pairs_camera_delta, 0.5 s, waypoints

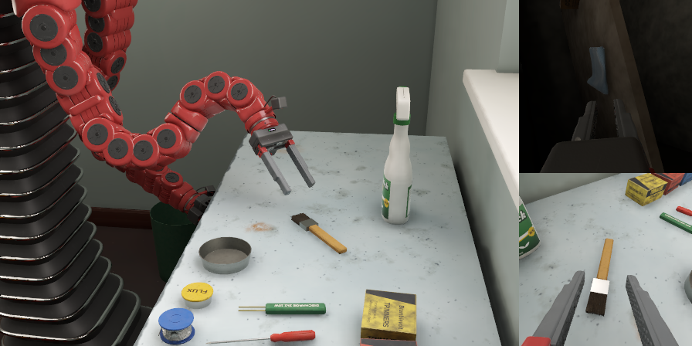R 79 24 1301, 47 81 -36, -82 25 -51, 51. L -67 167 1702, 78 54 -31, -30 76 57, 20. Camera 1526, -2 -91 -41

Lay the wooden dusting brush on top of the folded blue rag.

R: position x=+27 y=+69 z=-14 rotation rx=+0.5 ry=-0.5 rz=-0.2 grip=-3 | L: position x=-18 y=-55 z=+118 rotation rx=+1.6 ry=-8.1 rz=-0.1
